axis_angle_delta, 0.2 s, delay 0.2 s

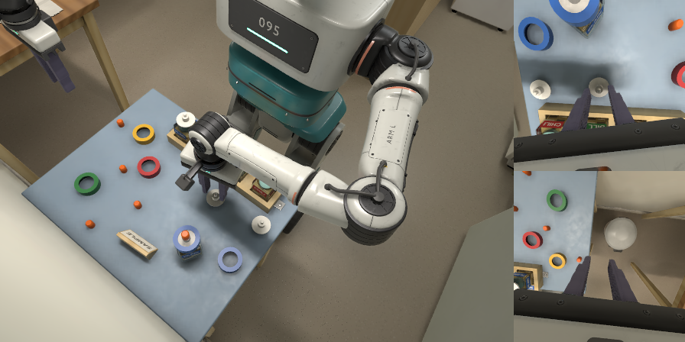R 419 -384 179, 0 0 -100, -1 -100 0, 36. L 368 41 51, 0 0 -100, 22 -98 0, 36. Base. Camera 608 272 800, -42 -22 -88, -60 79 9

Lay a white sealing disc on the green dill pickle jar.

right position: 0.0 0.0 0.0
left position: 0.0 0.1 -2.6
base: 0.0 0.0 0.0
